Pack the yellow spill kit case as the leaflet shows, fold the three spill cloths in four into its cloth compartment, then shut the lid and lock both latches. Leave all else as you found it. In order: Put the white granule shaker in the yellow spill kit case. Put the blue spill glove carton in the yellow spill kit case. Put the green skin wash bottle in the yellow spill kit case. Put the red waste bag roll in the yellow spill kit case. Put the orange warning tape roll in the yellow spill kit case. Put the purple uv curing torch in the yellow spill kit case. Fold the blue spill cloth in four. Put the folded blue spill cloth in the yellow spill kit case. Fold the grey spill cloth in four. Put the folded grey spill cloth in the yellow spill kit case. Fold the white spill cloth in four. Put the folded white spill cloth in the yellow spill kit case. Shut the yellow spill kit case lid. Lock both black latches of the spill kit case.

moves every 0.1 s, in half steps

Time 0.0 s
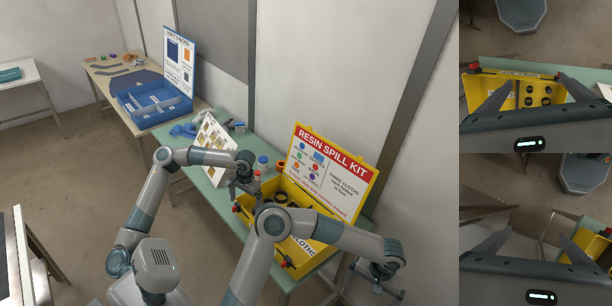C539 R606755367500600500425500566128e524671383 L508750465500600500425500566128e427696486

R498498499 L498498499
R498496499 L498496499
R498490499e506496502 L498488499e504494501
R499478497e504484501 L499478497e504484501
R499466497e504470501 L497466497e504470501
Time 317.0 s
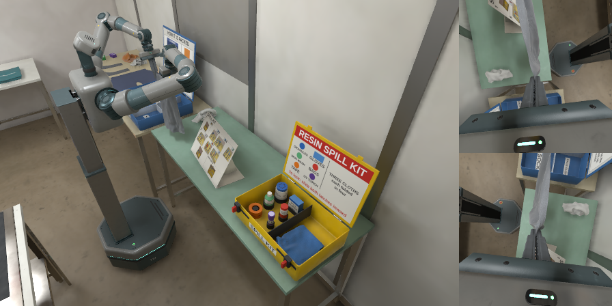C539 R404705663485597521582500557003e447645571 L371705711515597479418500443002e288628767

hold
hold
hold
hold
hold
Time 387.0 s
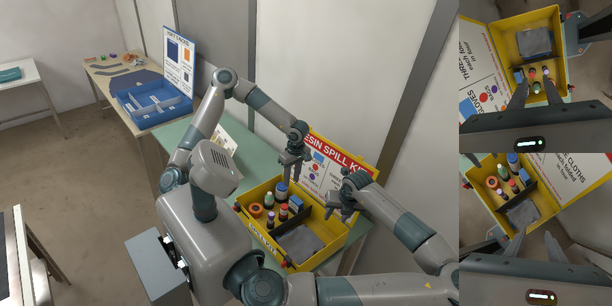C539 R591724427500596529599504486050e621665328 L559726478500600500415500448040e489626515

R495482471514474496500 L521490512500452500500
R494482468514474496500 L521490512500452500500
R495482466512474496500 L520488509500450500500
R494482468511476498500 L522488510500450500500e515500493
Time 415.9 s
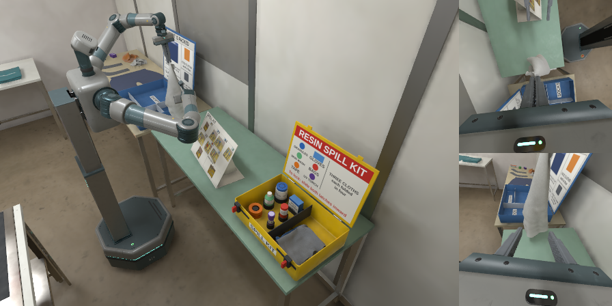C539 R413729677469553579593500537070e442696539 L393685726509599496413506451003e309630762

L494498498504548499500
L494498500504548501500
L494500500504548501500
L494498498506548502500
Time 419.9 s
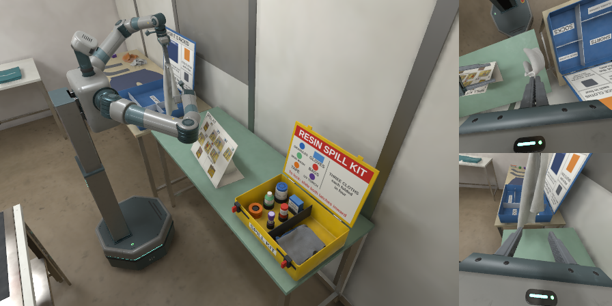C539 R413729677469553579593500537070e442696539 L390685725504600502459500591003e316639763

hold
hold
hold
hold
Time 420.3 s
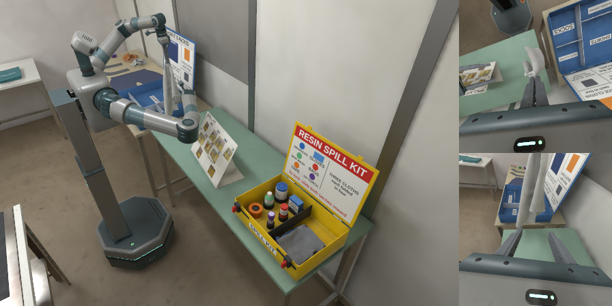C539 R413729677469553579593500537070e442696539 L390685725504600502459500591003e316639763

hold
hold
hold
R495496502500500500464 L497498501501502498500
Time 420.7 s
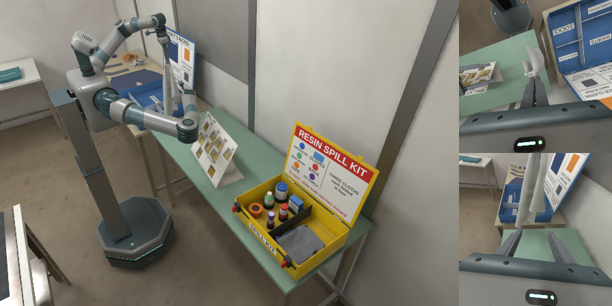C539 R413729677469553579593500537070e442696539 L390685725504600502459500591003e316639763

R494496504500498500500 L497498501501504498500
R492494510502494501500 L497496501500510500500
R490494516502490501500 L500494500500514500500
R487494525502484501500 L502492501500520500500
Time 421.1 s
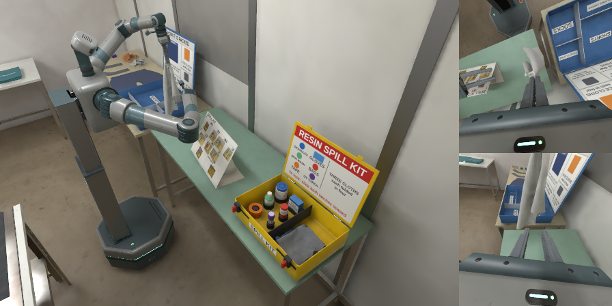C539 R413729678466552578592500539034e443697540 L391685725504600502463500593003e316639763

R485492531504480501500e514510545 L502490501500524500500
R484492535503478503500 L501490503500528500500e502490494
R482490538505476504500 L501488503500532500500e499478491
R480488540505474504500 L503486503500534500500e499480491
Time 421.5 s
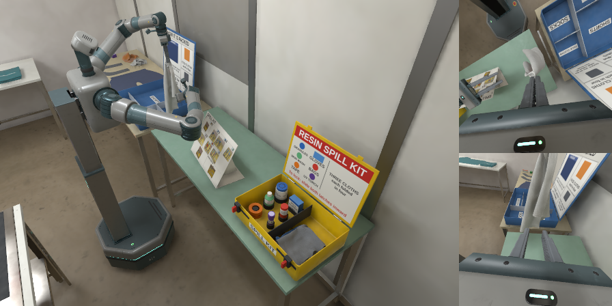C539 R411728683457551575587501550034e445698548 L392683726505600502477500597003e316638763

R480488540505474504500 L504486501500534500500
R482488540506474502500 L504488501500534500500
R482488540505474504500 L504488501500534500500
R482488538505474504500 L503488503501534498500
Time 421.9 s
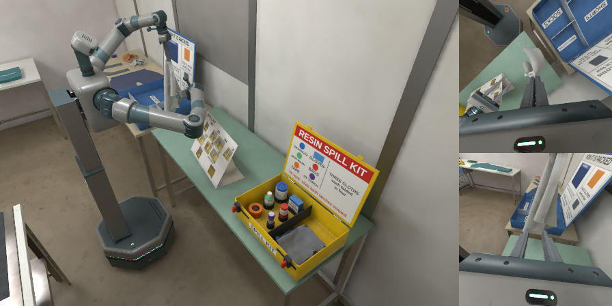C539 R408726690445547569578501562034e447702559 L393681726505600500496500600003e316637762

R482488538505474504500 L503488503501534498500
R482488538506474502500 L503488503503534499500
R482488538506474502500 L504486501502534501500
R483488536505474504500 L504488501500532500500
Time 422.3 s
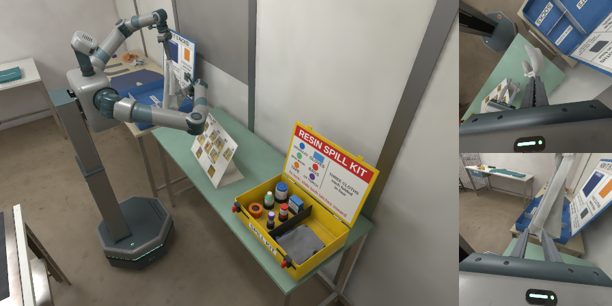C539 R406725696434544560568500574034e447706571 L394680726505600500516499599003e317638762

R484490533505476504500 L504490501500530500500
R486492527503480503500 L502492501500526500500
R488492521504484501500 L500492500500520500500
R491494514502490501500 L499492497500514500500
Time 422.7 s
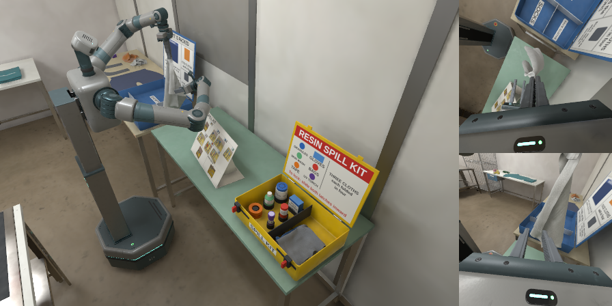C539 R404723701426542553558500582034e447708582 L395678727505600499531499595003e319639762

R495496509502494501500 L499494497500510500500
hold
R497498501
hold
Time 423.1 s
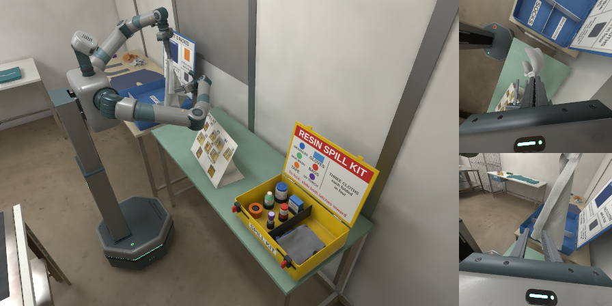C539 R403723703424541551556500583034e446708584 L395678727505600499535499594003e319639761

hold
hold
hold
hold
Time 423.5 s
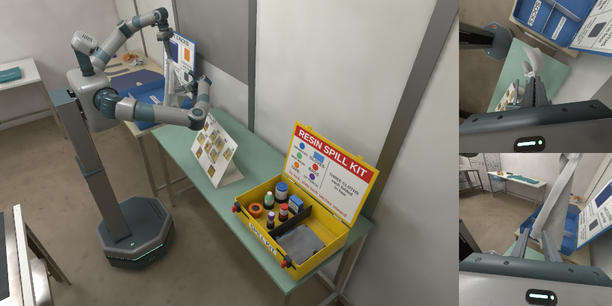C539 R403723703424541551556500583034e446708584 L395678727505600499535499594003e319639761

hold
hold
hold
hold
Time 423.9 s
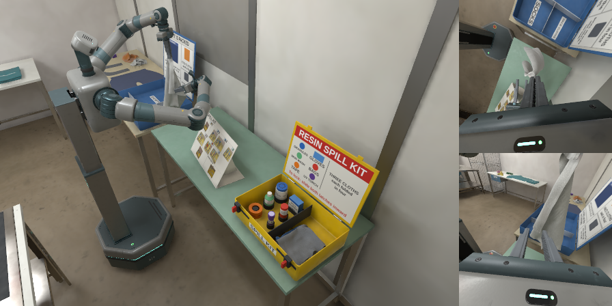C539 R403723703424541551556500583034e446708584 L395678727505600499535499594003e319639761

hold
hold
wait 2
R496500501500496500500
R494504506500492500500
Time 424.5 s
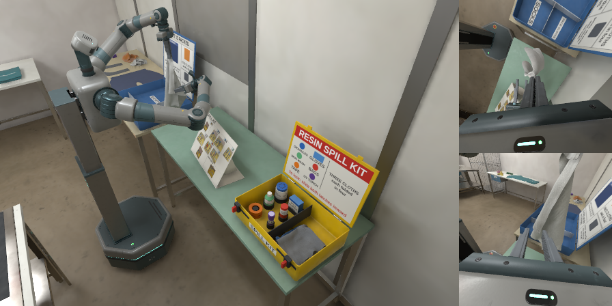C539 R403723703424541551556500583034e446708584 L395678727505600499535499594003e319639761

R487510513500484500500
R485516520501480503500
R481522523501474503500
R481526525501470503500
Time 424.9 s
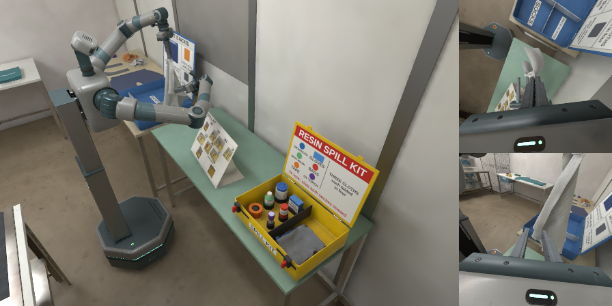C539 R402726705419540543547500588034e445710593 L395678727505600499535499594003e319639761

R480526527501468503500
R479526524501470503500
R476524521501476503500
R473520518502482501500
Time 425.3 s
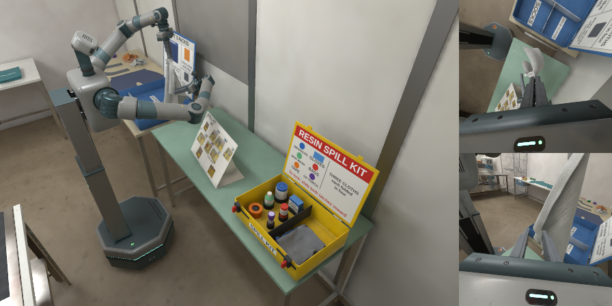C539 R399730710412538528531500595034e441712607 L395678727505600499535499594003e319639761

R472516514500490500500
R471514509
R470512507
R468510506
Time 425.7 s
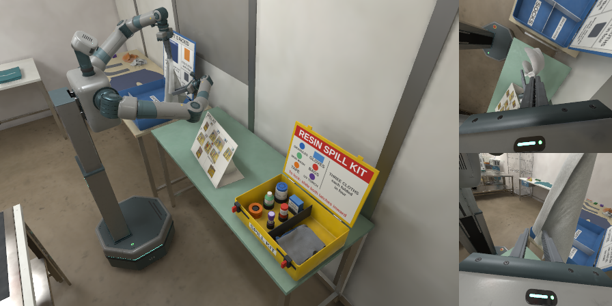C539 R394733712411538524526500596034e439714612 L395678727505600499535499594003e319639761

R471510505
R473510505
R477508505
R484504503
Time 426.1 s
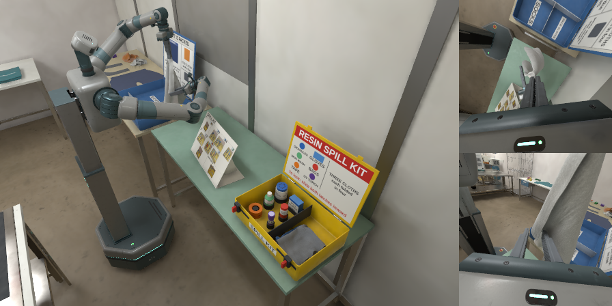C539 R390735713411538524526500596034e438715612 L395678727505600499535499594003e319639762

hold
hold
R497498497
hold
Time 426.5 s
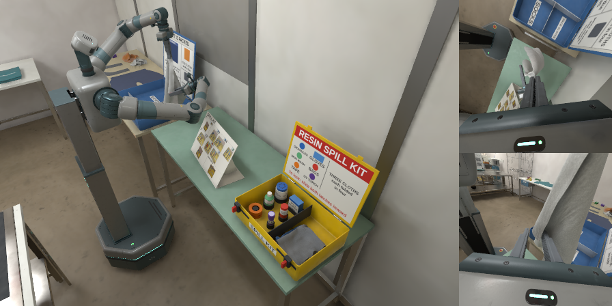C539 R389735714411538524526500596034e438716613 L395678727505600499535499594003e319639761

hold
hold
hold
hold
hold
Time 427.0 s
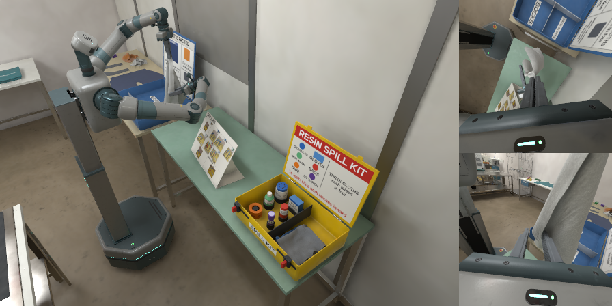C539 R389735714411538524526500596034e438716612 L395678727505600499535499594003e319639761

hold
hold
R499498497500500500466
hold
hold
